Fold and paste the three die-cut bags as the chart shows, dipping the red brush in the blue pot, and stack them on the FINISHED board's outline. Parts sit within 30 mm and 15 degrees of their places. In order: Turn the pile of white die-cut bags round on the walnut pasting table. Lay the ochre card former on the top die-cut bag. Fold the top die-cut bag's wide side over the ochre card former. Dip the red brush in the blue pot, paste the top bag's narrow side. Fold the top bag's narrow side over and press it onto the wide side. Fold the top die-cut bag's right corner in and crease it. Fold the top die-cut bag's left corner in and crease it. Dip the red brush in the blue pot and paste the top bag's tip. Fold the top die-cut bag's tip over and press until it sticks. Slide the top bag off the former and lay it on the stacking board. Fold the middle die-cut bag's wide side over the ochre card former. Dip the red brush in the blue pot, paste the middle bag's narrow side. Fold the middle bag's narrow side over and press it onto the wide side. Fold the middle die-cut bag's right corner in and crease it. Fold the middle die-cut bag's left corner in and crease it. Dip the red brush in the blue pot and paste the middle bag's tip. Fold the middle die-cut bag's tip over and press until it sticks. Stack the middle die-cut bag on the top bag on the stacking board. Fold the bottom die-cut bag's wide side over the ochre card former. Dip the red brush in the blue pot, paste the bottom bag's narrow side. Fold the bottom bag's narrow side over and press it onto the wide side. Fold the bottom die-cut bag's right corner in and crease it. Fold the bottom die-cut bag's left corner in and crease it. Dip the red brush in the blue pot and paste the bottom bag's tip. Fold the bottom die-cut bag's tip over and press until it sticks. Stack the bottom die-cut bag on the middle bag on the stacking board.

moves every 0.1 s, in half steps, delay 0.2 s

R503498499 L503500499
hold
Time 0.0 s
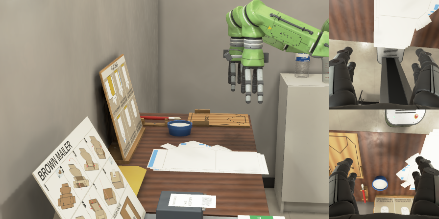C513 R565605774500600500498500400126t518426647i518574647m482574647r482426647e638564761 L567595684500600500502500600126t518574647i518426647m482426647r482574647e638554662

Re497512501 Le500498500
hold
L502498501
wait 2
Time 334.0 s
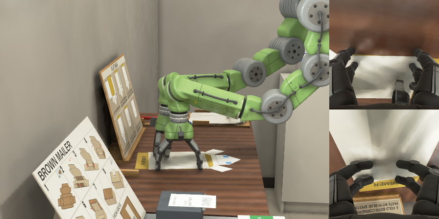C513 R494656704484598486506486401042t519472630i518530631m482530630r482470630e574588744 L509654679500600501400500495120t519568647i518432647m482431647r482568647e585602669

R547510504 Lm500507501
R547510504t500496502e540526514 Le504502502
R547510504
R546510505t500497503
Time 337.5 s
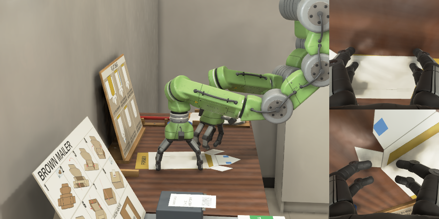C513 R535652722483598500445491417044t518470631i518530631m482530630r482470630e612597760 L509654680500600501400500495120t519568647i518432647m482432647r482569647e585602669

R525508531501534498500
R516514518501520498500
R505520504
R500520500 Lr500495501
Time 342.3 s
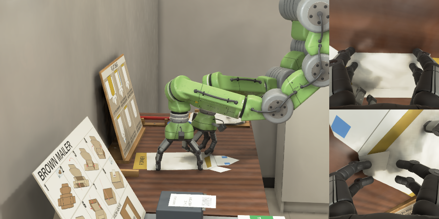C513 R525655713477597496434481427044t518470631i518530631m482530630r482470630e605598755 L509654680499600501400499495120t519568647i518432647m482431646r482568647e585601669

L503512499m500500501
hold
Rt500497504
Rt500496505
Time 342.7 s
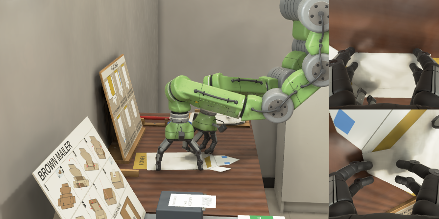C513 R526656714476597496435481427042t518472627i518530631m482530630r482470630e606598756 L509654680500600501400500495120t519568647i518432647m482432646r482568647e585601669

Rt500496506
Rt500495506
Rt500495506
R499510502t500494506 L503508499r500501499
R499498502t500494506 L503500499
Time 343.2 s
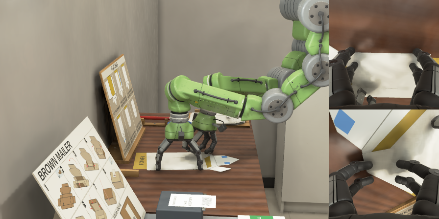C513 R526656714476597496434481427042t519472628i518530630m482530630r482470630e606598756 L509654680500600501400500495120t519568647i518432647m482432646r482568647e585601669

R499492502t500494506 L503492499
R501494503
Rt500497502 Lr500499501
Rt500498500 L504496502
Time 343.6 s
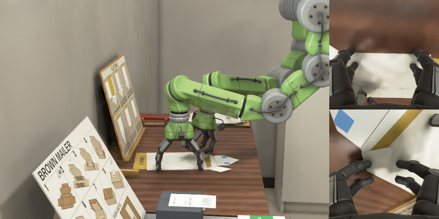C513 R525655714477597496434481427044t519470632i518530630m482530630r482470630e606598756 L510654679501600501400501495120t519568647i518432647m482432647r482569646e585601669

Rt500499499
hold
Rt500500498
R503500499t500501498
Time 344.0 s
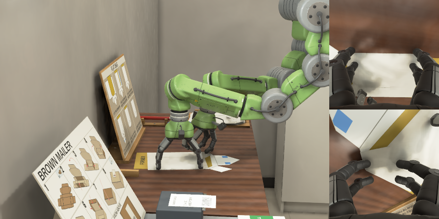C513 R525654715476597497434481427047t519467634i518530630m482530630r482470630e606598756 L510653679500600500400500495120t519568647i518432647m482431647r482568647e585601670

Rt500502498
hold
Rt500502499
hold
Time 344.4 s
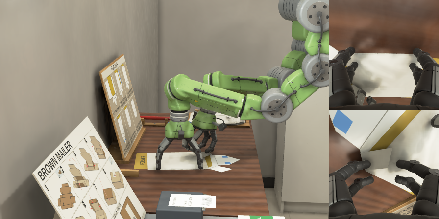C513 R525654714476597497435481427046t519468632i518530630m482530630r482470630e607598757 L509653679500600500400500495120t519568647i518432647m482431647r482568647e585601670

hold
hold
R502486501t500496503i500505505m500505505r500495505 L502486501t500495500i500506500m500505500r500495500
R502474501500498500500t500492508i500509511m500511512r500489512 L503476499499498502500t500489500i500511500m500511500r500489500
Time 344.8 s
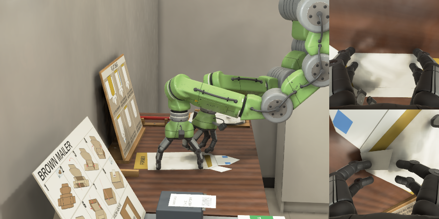C513 R525654714476597497435481427044t519470631i518530631m482530630r482470630e607598757 L510653679500600500400500495120t519568647i518432647m482431647r482568647e585601670

R500478504501486498500t500485515i500515515m500515515r500485515 L510480493500484500500t500489500i500512500m500511500r500489500
R497488507502472496500t500484512i500514510m500514510r500486510 L516490490503470499500t500492500i500512500m500511500r500489500
R496492509502464496500t500483507i500517505m500516505r500484505 L517496486503464499500t500495500i500512500m500511500r500489500
R496492509500462496500t500483501i500518501m500517501r500483501 L517498486503462499500t500496500i500512499m500511500r500489500
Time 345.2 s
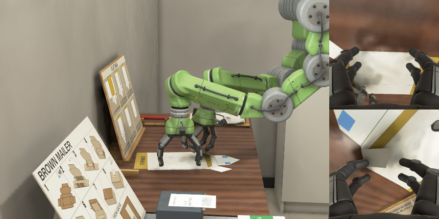C513 R525651715476597496438481424063t519461640i518540641m482541642r482459642e606597757 L510650679500600500400500490101t519558647i518441647m482441647r482559647e586600669

R496492509500462496500t500482499i500518500m500518500r500482500 L517498486502462501500t500495500i500512494m500511497r500489496
R495492511502462496500t500488499 L517496486502462501500t500493500i500512489m500511492r500488491
R496494509503462497500r500494500 L517496486503464499500t500492499i500513486m500513486r500487485
R496494509503462497500i500502500 L517496486503464499500t500491495i500506492m500511487r500489488
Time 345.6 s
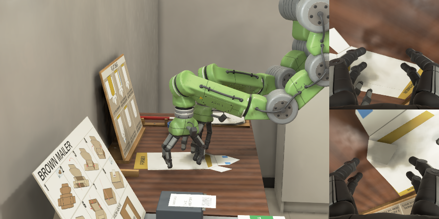C513 R524649716481598490460483410108t519438647i518562647m482562647r482438647e605596757 L513649676500600502407500463079t519552647i518457645m482454646r482545646e589602668

R496492509503464497500 L519498487503464499500t500491491i500503494m500504493r500497493
R496492509502464496500 L520498489502462501500t500491489i500502498m500503497r500498498
R494494508502462496500 L519498493502462501500t500488491r500499499
R492494507503462499500 L519500493502464501500t500487498i500512495m500513494r500487495
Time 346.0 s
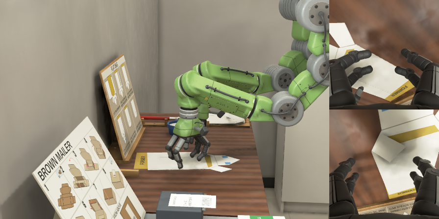C513 R523648718487598488486486402120t519432646i518568646m482568647r482432647e602596757 L517648673499600504420502440056t519540642i518468632m482469632r482531631e593603667

R489498504503464499500 L519500493502464501500t500502500i500501500m500501500r500499500
R487500501503464497500 L519500493502464501500t500502496i500498501
R485502500505464498500 L519500493503464499500t500501496i500496502m500495502r500505502
R485502500504462500500 L519500493502462501500t500498497i500497500m500497500r500503500
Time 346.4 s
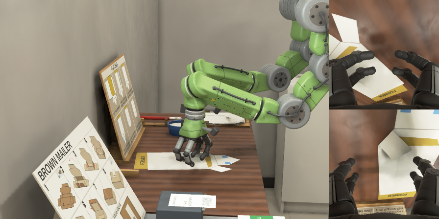C513 R521647719492599486514488402120t519432646i518568646m482568647r482432647e598595756 L521648671497600505440502420037t519528635i518476629m482476629r482524629e597605666

R485502500503462499500 L519498493502462501500t500499499
R487502501503464499500 L520500494502464501500i500499500m500499500r500501500
R487500501504464500500 L521502498502464501500
R487502501504464500500 L521502503501464503500
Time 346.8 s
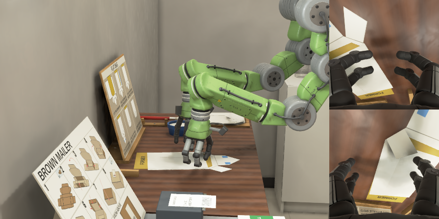C513 R518648719497599488541490409120t519432646i518568646m482568647r482432647e591594754 L524648669495600506465503407043t519530631i518471630m482470630r482530630e602606666

R485502500504464502500 L522502505501462503500
R485502500504464502500 L522504505502462501500
R485500500504462502500 L522504505502464501500
R487502501504462502500 L522504505499464502500
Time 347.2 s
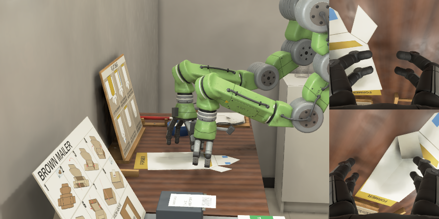C513 R514649719500600490563492423120t519432646i518568646m482568647r482432647e586593752 L528649669492600505491504400044t519530631i518470630m482470631r482530630e608608666

R487502501504462502500 L522504505499464502500
R487500499504464502500 L522504505501462503500
R487500501504464502500 L519504506501462503500
R487502501504464502500 L521504507501462503500
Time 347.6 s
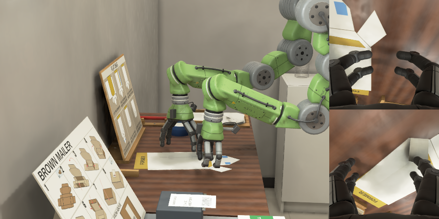C513 R511649719502600493583495444120t519432646i518568646m482568647r482432647e582592750 L532650670490599503518505402044t519530631i518470630m482470631r482530630e613609666

R487502501504464502500 L521504507501464503500
R487502501503462503500 L523506508499464502500
R485502500503462503500 L523506508499464502500
R485502500503464503500 L521504507501462503500
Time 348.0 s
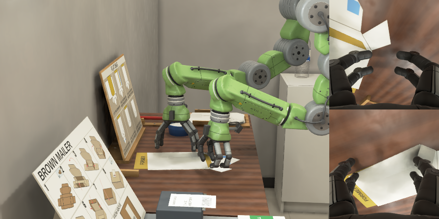C513 R508650719503600497595496468120t519432646i518568646m482568647r482432647e578591749 L536651671487599500545506411044t519530631i518470630m482470631r482530630e619610666

R487502499503464503500 L520504509501462503500
R488502501503466503500 L522504510499464502500
R493510501501478503500 L522504510499464502500
R499518502 L521506507499466502500
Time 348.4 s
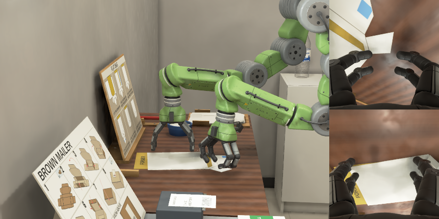C513 R504651719501600499600499495120t519432646i518568646m482568647r482432647e575591747 L541652673486599496568507427044t519530631i518470630m482470631r482530630e623610664

R502518501 L513514506499478502500
R502512501 L505520504500492500500
L501518503
L499512502
